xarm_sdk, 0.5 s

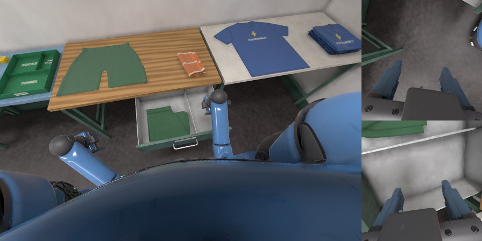R 474 -255 193, 33 0 -95, 95 0 33, 70. L 367 382 223, 33 0 -95, -90 -31 -31, 70. Base. Camera 91 -13 894, 42 -9 -90, -20 -98 0
right.set_servo_cartesian([473.7, -255.1, 193.0, 161.0, 0.0, 90.0])
right.set_gripper_position(631)
left.set_servo_cartesian([367.4, 381.6, 222.6, -161.8, -5.8, -72.9])
left.set_gripper_position(636)
base.move(0.0, 0.0, 0.0)

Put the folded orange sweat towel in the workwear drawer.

right.set_servo_cartesian([493.3, -258.4, 193.8, 161.5, -0.1, 90.0])
left.set_servo_cartesian([367.1, 381.7, 222.6, -161.8, -5.8, -72.9])
